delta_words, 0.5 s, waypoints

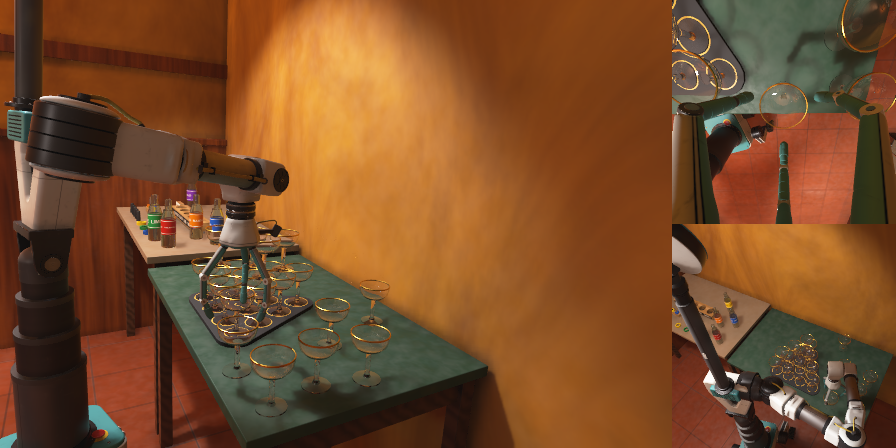R -184 388 900, 0 100 0, 1 0 -100, 103, tips 0 -58 199, 50 29 199, -50 29 199. Base. Camera 534, 1 20 98, 100 -7 0

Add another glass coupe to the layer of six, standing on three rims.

R down 37 close 3t500503500i497498500m503499500 B500500500
